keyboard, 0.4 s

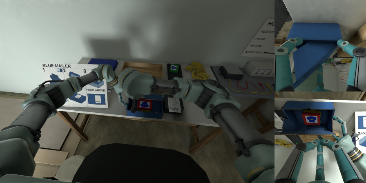R -4 463 402, 5 85 53, -83 -26 49, 0, tips 0 -9 147, 6 3 147, -6 3 147. L -40 590 484, 57 82 -6, -34 30 89, 106, tips 0 60 147, 56 -28 146, -52 -31 146. Base. Head 6 48. Camera 691, 0 75 67, 100 0 0

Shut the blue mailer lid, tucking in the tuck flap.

R> f6 w1 index 1 0 0 middle -1 1 1 L> x2 thumb 0 1 0 index -2 0 1 middle -1 0 1
